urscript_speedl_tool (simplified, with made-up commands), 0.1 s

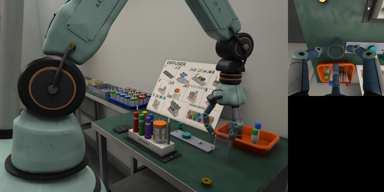R 249 261 585, 0 100 1, -18 -1 98, 61, tips 0 -38 146, 34 19 146, -34 19 146. Base. Camera 360, 0 25 97, 100 0 0

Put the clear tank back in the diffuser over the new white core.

speedl(in_tool([0.000, -0.001, 0.034, 0.00, 0.00, 0.00]), a=5)
rq_move(145)
set_thumb([0.000, 0.000, 0.000])
set_index([0.000, 0.000, 0.000])
set_middle([0.000, 0.000, 0.000])
set_base([0.000, 0.000, 0.00])
